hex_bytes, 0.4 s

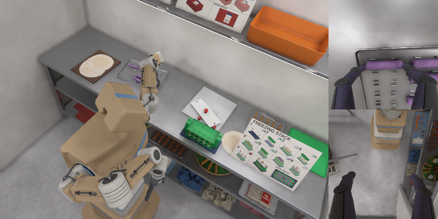R 63 1172 454, 0 100 0, 53 0 85, 126, tips 0 -74 146, 0 74 147. L 27 1388 1362, 0 100 0, -93 0 38, 82, tips 0 52 146, 0 -47 147. Base. Camera 1414, 7 78 62, 100 -9 0

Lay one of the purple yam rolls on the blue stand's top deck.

8008008008008008000008008008008008008008986E451D7F77FE9B07CF8007ED7FF800827802800800800
